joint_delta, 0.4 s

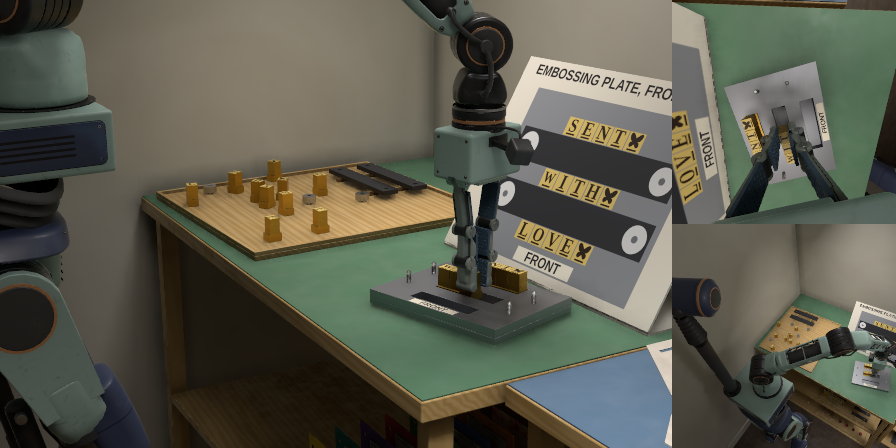R joints 57 58 22 81 -27 47 -132, 456 -394 51, -1 0 -100, -96 -28 1, 15. Torso joints 412. Base. Camera -292 -1476 498, 44 85 -28, 89 -46 -2

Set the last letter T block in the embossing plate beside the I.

R499502499502499496502485 B500500500
